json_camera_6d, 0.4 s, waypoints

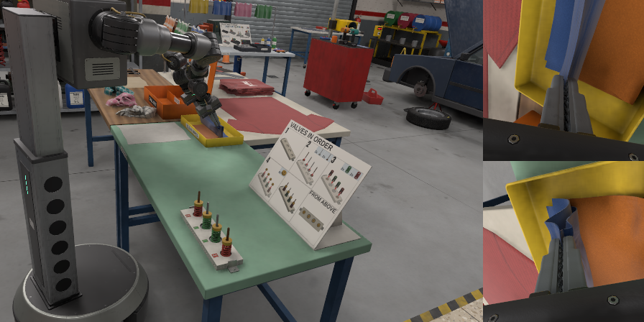R -117 -181 1842, 37 71 59, -80 57 -18, 2. L -210 -264 1998, 37 71 60, -80 57 -18, 3. Base. Camera 697, 11 -91 -41
{"right": {"position": [-0.117, -0.181, 1.842], "rotation": [0.470, 0.407, -0.783, -0.800, 0.571, -0.184], "gripper": 0.002}, "left": {"position": [-0.210, -0.264, 1.998], "rotation": [0.469, 0.412, -0.781, -0.802, 0.570, -0.181], "gripper": 0.003}, "base": [0.000, 0.000, 0.000]}

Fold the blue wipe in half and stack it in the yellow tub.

{"right": {"position": [-0.133, -0.165, 1.841], "rotation": [0.470, 0.406, -0.784, -0.800, 0.572, -0.183], "gripper": 0.001}, "left": {"position": [-0.225, -0.247, 1.998], "rotation": [0.469, 0.412, -0.781, -0.801, 0.571, -0.180], "gripper": 0.004}, "base": [0.000, 0.000, 0.000]}
